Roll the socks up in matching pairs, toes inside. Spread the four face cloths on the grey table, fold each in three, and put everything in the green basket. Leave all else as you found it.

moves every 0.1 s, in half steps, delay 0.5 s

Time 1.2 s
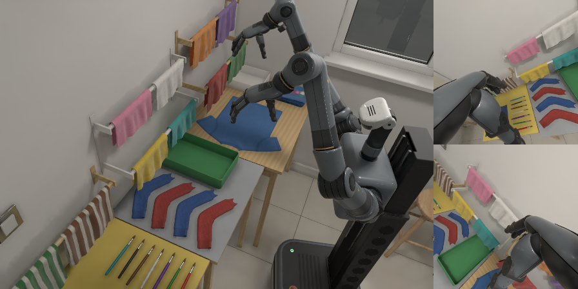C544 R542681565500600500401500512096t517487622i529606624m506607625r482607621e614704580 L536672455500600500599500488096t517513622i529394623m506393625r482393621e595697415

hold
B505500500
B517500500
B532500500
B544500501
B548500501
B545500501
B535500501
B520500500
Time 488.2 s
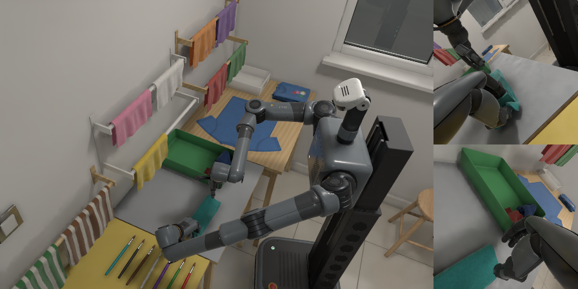C544 R513819503499599485503515599045t516516624i526578625m506578625r485578621e557749561 L492836455512598518445522420005t519457619i525437624m506435624r486438622e546757417

L500508496498500501500
Li498519493
Lr500503499
Lm500512496
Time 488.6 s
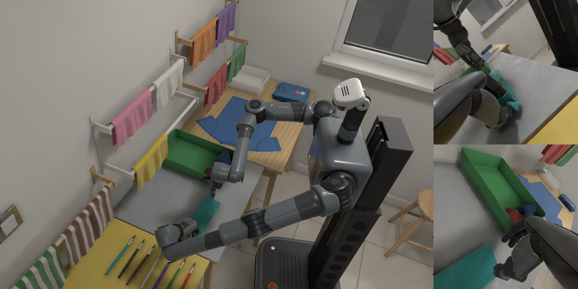C544 R513819503499599485503515599045t516516624i526578625m506578625r485578621e557750561 L492836454512598517444521419003t519456620i525437624m506436625r486441622e545756418

hold
Lt502480490
R499504498t500498500i500501500m500501500r500502500
R496520493
R494536490502500499500t500497500i500502500m500502500r500502500
R494540490 Li498519493m500512495
R495538491503500501500r500501500
R498534497
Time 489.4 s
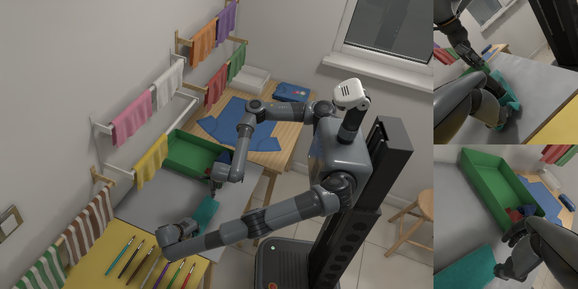C544 R513819503499599485503515599045t516516624i526578625m506578625r485578621e557750561 L492836454511598517444521420003t519456620i525437624m506436625r486442621e545756417

R499528498 Lr500502500
R497524499
R498524501
R500522500
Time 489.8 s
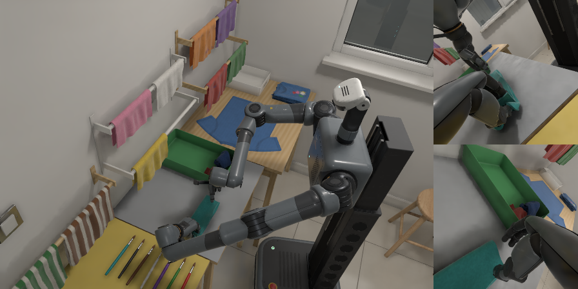C544 R513826501500599486503514599050t516513624i527580625m506580625r484580621e557754557 L492836454511598517444521420003t519456620i525437625m506436625r486442621e545756417

R499518498
R499510498
Rt501500500
hold
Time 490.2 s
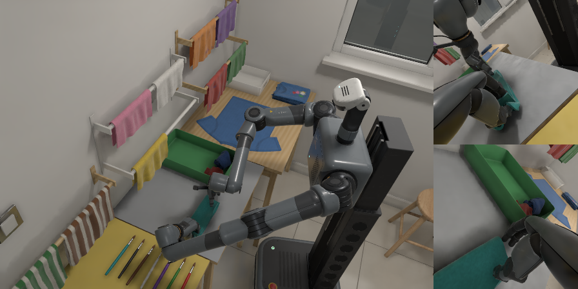C544 R512833501499599487503514599050t516513624i527580625m506580625r484580621e557757556 L492836454511598517444521420003t519456620i525437625m506436625r486442622e545756417

hold
hold
hold
R496502500
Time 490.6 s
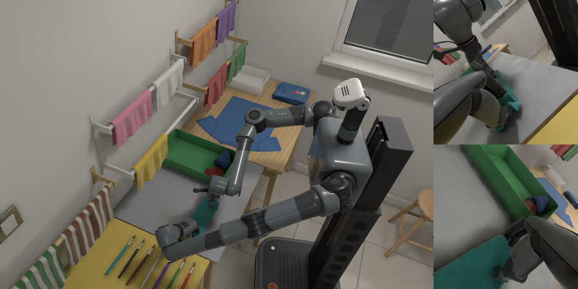C544 R513836501499599486503514599050t516513624i527580625m506580625r484580621e557758555 L492836454511598517444521420003t519456620i525437625m506436625r486442622e545756417

Rt500500499
hold
R499502498
Li498520493
Rt500503501i500498500m500498500r500498500
R498502497t500507500i500496500r501494500 Lt502479490r500502499
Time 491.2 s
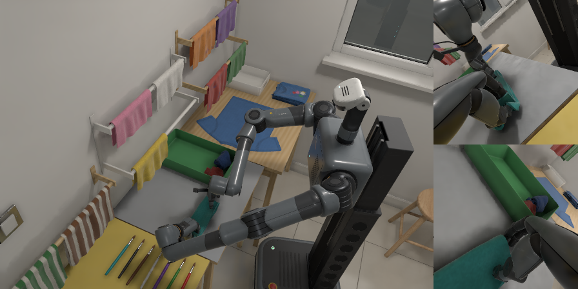C544 R512836501499599486503514599050t517513623i527580625m506580625r484580621e557758555 L492836454511598517444521420003t519456620i525438625m506436625r486442622e545756417

R497502495497500499500t501515499i499492499m500495499 Li498520492m500513495
R497502495496500500500t502526495i499486498m500492498r501494500
R497502495496500500500t503531491i499482496m500489497r500495500
R499504494t502525492i499485497m500490498r501494500 Lt502478489r500502500
R500504496497500499500t501512496m500492499r501493500
R498502497496500500500t500500501i500497500m500496500r501493500
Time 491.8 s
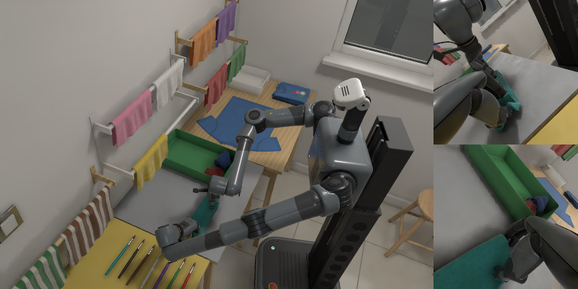C544 R512836501499599486503514599045t517516623i526577625m506579625r485577621e557758555 L492836454511598517444521420003t519456620i525438625m506437625r487443622e545756417

R498502497496500500500t499498502i500498500m500497501r501494500
R500502496497500499500t499496503i500499501r500495500
R500502496497500499500t499498502i500497500m500498501
R498504497496500500500m500497500r500497500
